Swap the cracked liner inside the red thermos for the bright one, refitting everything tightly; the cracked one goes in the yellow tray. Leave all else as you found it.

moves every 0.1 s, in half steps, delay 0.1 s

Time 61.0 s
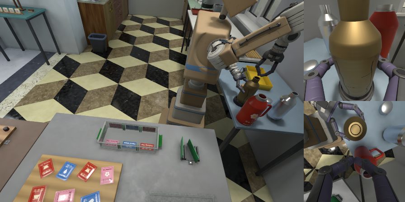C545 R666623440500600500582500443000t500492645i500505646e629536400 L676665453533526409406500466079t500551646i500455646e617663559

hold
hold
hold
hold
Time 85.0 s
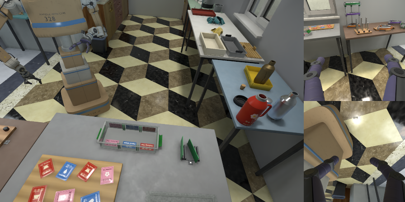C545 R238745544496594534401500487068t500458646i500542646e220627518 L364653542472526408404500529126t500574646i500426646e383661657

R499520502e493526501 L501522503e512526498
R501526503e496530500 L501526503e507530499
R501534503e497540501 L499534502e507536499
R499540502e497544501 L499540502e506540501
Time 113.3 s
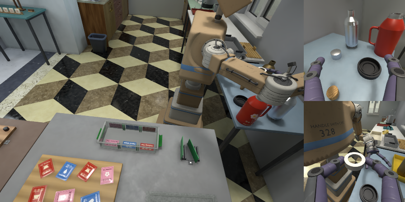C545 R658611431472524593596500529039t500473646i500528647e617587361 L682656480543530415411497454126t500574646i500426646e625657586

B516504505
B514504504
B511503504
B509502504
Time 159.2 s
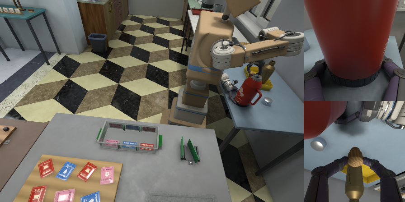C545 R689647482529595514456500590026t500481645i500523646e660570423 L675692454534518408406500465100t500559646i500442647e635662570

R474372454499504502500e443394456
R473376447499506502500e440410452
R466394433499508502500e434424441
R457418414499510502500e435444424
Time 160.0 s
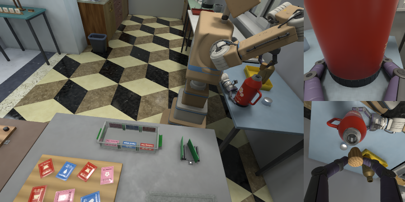C545 R676616454530595511466500594026t500481645i500523646e638541398 L675692454534519408406500465100t500559646i500442647e636662570

R493528495
hold
R497500501
hold
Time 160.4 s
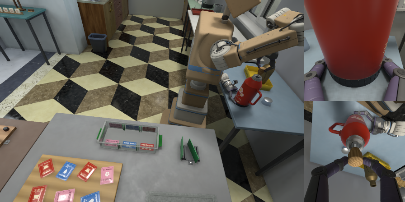C545 R675621452529595510467500594026t500481645i500523646e638544395 L675692454534519408406500465100t500559646i500442647e636662570

hold
R500508500502500501500
R504522502505500504500
R504530502505500504500
R502530501
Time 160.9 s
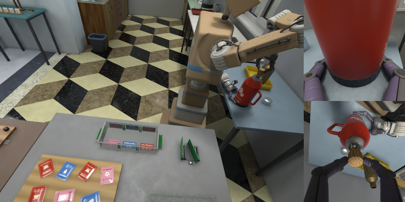C545 R675624452528595512467498594026t500481645i500523646e640545394 L675692454534519408406500465100t500559646i500442647e636662570

R497528501
R496526500
R496516500
R497506501
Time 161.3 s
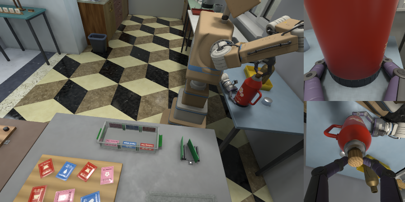C545 R676629452527595513467497594026t500481645i500523646e643549394 L675692454534519408406500465100t500559646i500442647e636662570

hold
hold
R498510499
R498516499 Lt500459497i500561486
R498520499
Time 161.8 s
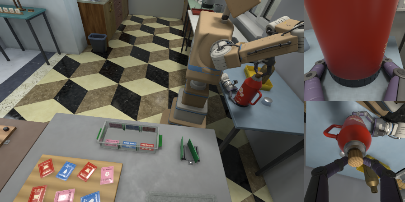C545 R676630452528595513467497594026t500481645i500524646e643550394 L675692454534519408406500465100t500559646i500442647e636662570

R498522499t500530484
R498524499
R498524499
Rt500532483i500451471
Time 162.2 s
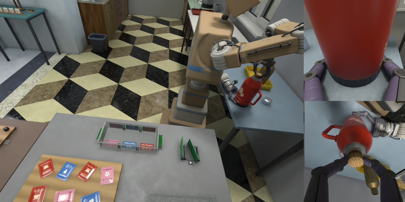C545 R676632452528595513467497594026t500481644i500524646e644551393 L675692454534519408406500465100t500559646i500442647e636662570

hold
hold
R498508499t500517493i500472489
R498500499t500499500i500499500
R498498499t500498500i500502500
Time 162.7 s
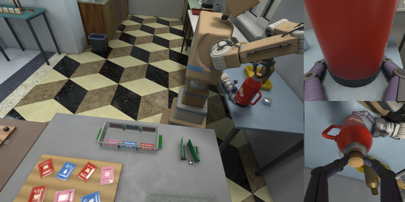C545 R676632452528595513467497594026t500481644i500524646e644551394 L675692454534519408406500465100t500559646i500442647e636662570

R498498499t500496500i500503500
R497490501t500493500i500505500
R497480501499502497500t500490501i500505500
R496468500497502497500t500493501
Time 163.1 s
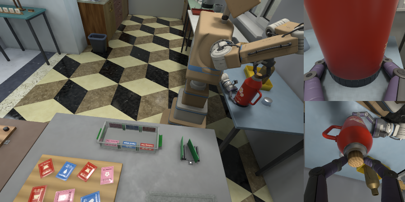C545 R676632452527595513467497594035t500476644i500528646e644551394 L675692454534519408406500465100t500559646i500442647e636662570

R495464502495502496500t500496501i500501500e484470511
R497474503t500499501
R497490501
hold
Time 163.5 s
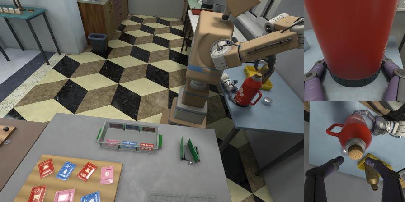C545 R676626452530595510468500595045t500469645i500531646e641546395 L675692454534519408406500465100t500559646i500442647e635662570

R498498499
Rt500505500i500496500
hold
R497500501i500496500
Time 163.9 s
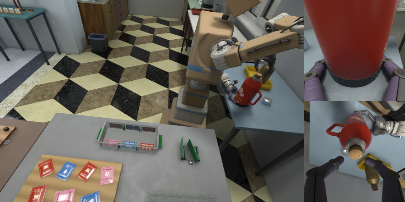C545 R676626452530595510468500595044t500470646i500530646e641546395 L675692454534519408406500465100t500559646i500442647e636662570

R497500503t500505500i500496500
R496500505i500496500
Rt500504500i500496500
Rt500504500i500496500
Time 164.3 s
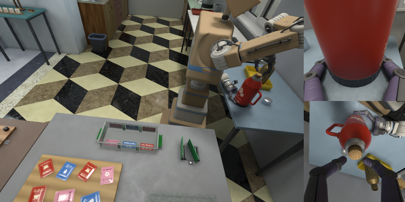C545 R675627453530595510468500595032t500476646i500525646e642546396 L675692454534519408406500465100t500559646i500442647e636662570

Rt500504500i500496500
Rt500504500i500496500
Rt500504500i500496500
Rt500504500i500496500
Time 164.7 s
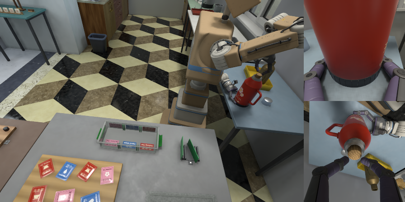C545 R675627453530595510468500595023t500481646i500521646e642546396 L675692454534519408406500465100t500559646i500442647e636662570

Rt500504500i500496500
Rt500504500i500501500
Rt500504500
Rt500500501i500500501
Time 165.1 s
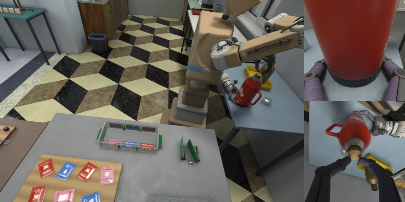C545 R675627453530595510468500595015t500486646i500517646e642546396 L675692454534519408406500465100t500559646i500442647e636662570

Rt500507497i500486496
R497502501t500502500i500496500
R497512501t500502500i500496500
R497520501i500499502
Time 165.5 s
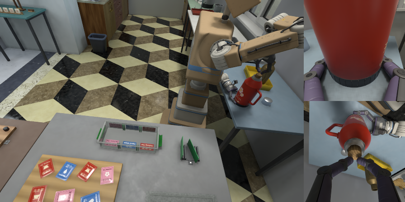C545 R675627453530595510468500595003t500491645i500511645e642546396 L675692454534519408406500465100t500559646i500442647e636662570

R497522501t500501500i500499500
R497528501t500512495i500482492
R498530499t500521489i500470483
Rt500524487i500466478
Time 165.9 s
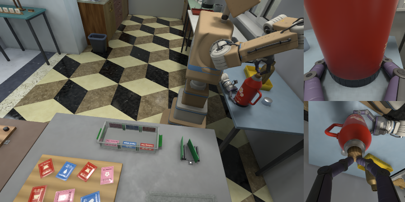C545 R676628453531595510469500595000t500493644i500509644e643547396 L675692454534519408406500465100t500559646i500442647e636661570

R496524505t500520489i500470480
Rt500521488i500468479
hold
R496526500t500496503i500499501
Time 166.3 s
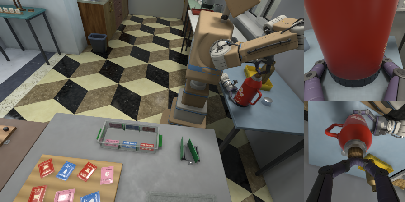C545 R676629453531595510469500595000t500496641i500506642e643548396 L675692454534519408406500465100t500559646i500442647e636662570

R496528500t500507498i500483493
Rt500517490i500470481
Rt500522486i500463473
R498498499500500500500t500523486
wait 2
Rt500523485i500463472
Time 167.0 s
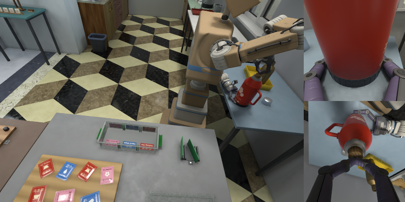C545 R676629453531595510469500595000t500496641i500506643e643548396 L675692454534519408406500465100t500559646i500442647e636662570

hold
R497494503t500521487i500465475
R495484502t500520487i500466476
R495478502t500519489i500468479
